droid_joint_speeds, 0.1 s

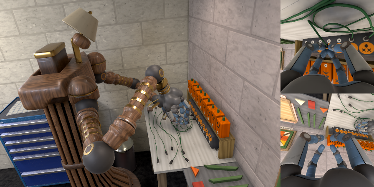R joints 79 91 -59 130 95 -92 -7, 570 -353 411, 42 11 -90, 44 84 31, 35, tips 0 -28 179, 27 0 178, 0 27 178, -27 0 178. L joints 52 61 -104 122 13 -61 16, 720 50 82, 75 -31 -58, -12 80 -58, 3, tips 0 16 176, 17 -4 176, 2 -7 171, -8 3 171. Torso joints 309. Base. Camera 364 -1204 986, 2 90 -44, 99 -7 -10

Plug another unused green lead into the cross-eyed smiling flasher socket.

[0.00, 0.00, 0.00, 0.00, 0.00, 0.00, 0.00, 0.82, 0.000, 0.000, 0.000, 0.000, 0.000, 0.000, 0.000, 0.000, 0.000, 0.000, 0.000, 0.000, -0.11, -0.19, 0.02, -0.26, -0.40, -0.26, 0.35, 1.00, 0.000, 0.000, 0.000, 0.000, 0.000, 0.000, 0.000, 0.000, 0.000, 0.000, 0.000, 0.000, 0.002, 0.000, 0.000, 0.00]
